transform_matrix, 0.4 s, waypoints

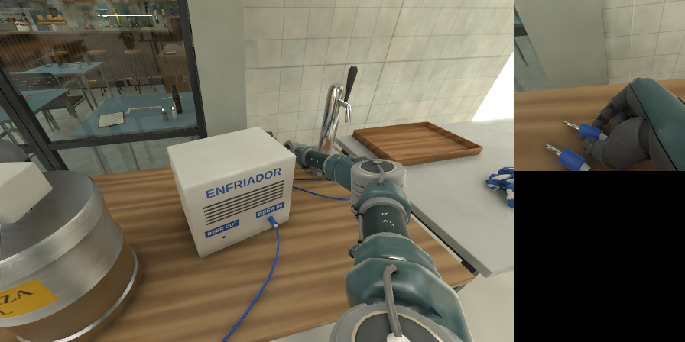R 654 -582 13, 51 43 -74, 66 -75 1, 3, tips 17 33 124, 16 58 125, 7 44 71, -10 40 63, -21 39 56. Base. Head -44 36. Camera 115 -66 524, 58 -56 -59, -70 -72 0
matrix: 0.557 0.656 0.509 0.654 0.494 -0.755 0.432 -0.582 0.668 0.011 -0.744 0.013; gripper: 0.003; thumb: 0.017 0.033 0.124; index: 0.016 0.058 0.125; middle: 0.007 0.044 0.071; ring: -0.010 0.040 0.063; little: -0.021 0.039 0.056
base: 0.000 0.000 0.000
head: -0.770 0.623

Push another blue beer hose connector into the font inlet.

matrix: 0.559 0.656 0.508 0.639 0.494 -0.755 0.431 -0.594 0.666 0.010 -0.746 0.053; gripper: 0.000; thumb: 0.017 0.048 0.120; index: 0.019 0.043 0.120; middle: 0.007 0.044 0.066; ring: -0.010 0.040 0.059; little: -0.021 0.040 0.052
base: 0.000 0.000 -0.001
